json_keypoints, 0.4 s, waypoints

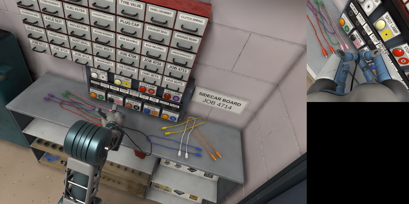R 712 71 854, 84 33 -44, 36 -93 1, 7, tips 0 -13 155, 20 0 158, 0 13 156, -53 0 166. Base. Camera 87 -231 1644, 70 12 -70, 31 -94 14
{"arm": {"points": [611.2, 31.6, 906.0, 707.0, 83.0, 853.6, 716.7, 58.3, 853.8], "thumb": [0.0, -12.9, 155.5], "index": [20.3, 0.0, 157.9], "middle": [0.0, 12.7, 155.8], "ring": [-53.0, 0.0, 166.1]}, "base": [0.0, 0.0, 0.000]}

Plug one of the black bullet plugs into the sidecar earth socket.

{"arm": {"points": [623.1, 30.9, 883.1, 726.8, 65.7, 832.8, 732.9, 46.9, 836.4], "thumb": [0.0, 13.3, 138.3], "index": [19.9, 0.0, 157.7], "middle": [0.0, -26.7, 122.0], "ring": [-50.6, 0.0, 166.1]}, "base": [-0.2, 0.0, 0.000]}
